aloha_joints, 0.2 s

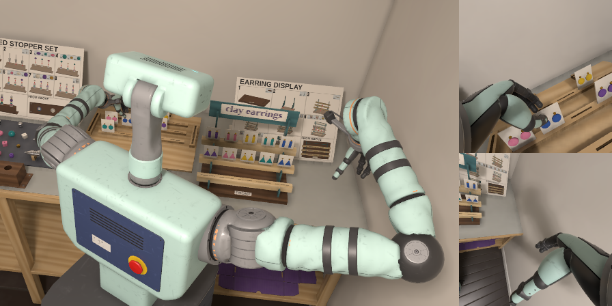R joints 77 102 -37 121 -125 128 -154, 358 -350 422, -23 13 -96, 84 -48 -26, 81, tips 13 -10 103, 18 89 104, 3 90 105. L joints 27 53 -5 56 81 -47 24, 579 543 76, 28 -34 -90, -88 -47 -10, 14, tips 13 -26 104, 18 -53 106, 4 -53 106. Torso joints 288. Base. Camera -461 -389 1089, 69 30 -65, 49 -87 11
[0.479, 0.924, -0.080, 0.985, 1.406, -0.828, 0.427, 0.17, 0.013, -0.026, 0.104, 0.018, -0.053, 0.106, 0.004, -0.053, 0.106, 1.338, 1.788, -0.649, 2.114, -2.185, 2.232, -2.694, 1.00, 0.013, -0.010, 0.103, 0.018, 0.089, 0.104, 0.003, 0.090, 0.105, 0.288, 0.000, 0.000, 0.000]

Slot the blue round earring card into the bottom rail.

[0.479, 0.916, -0.080, 0.973, 1.405, -0.817, 0.412, 0.18, 0.013, -0.026, 0.104, 0.018, -0.053, 0.106, 0.004, -0.053, 0.106, 1.338, 1.788, -0.649, 2.114, -2.184, 2.231, -2.694, 1.00, 0.013, -0.010, 0.103, 0.018, 0.089, 0.104, 0.003, 0.090, 0.105, 0.288, 0.000, 0.000, 0.000]
